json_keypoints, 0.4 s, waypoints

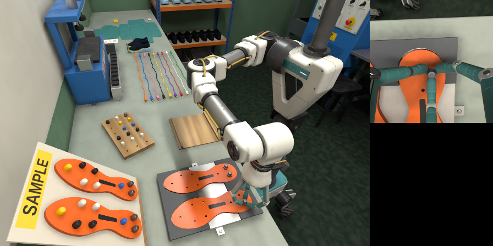R 444 248 881, 0 1 -100, 68 74 1, 13, tips 0 -12 199, 12 7 199, -11 7 199. Base. Camera 777 452 1529, -34 -66 -67, -90 44 2
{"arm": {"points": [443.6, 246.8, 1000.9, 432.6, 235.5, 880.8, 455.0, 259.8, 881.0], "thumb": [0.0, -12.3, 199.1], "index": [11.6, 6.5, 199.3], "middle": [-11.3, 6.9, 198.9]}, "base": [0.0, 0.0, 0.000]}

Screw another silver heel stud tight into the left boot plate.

{"arm": {"points": [443.4, 246.8, 997.6, 436.7, 240.2, 877.6, 450.5, 255.1, 877.7], "thumb": [0.0, -4.9, 196.9], "index": [1.2, 0.0, 195.3], "middle": [-1.8, 1.4, 195.1]}, "base": [0.0, 0.1, 0.000]}
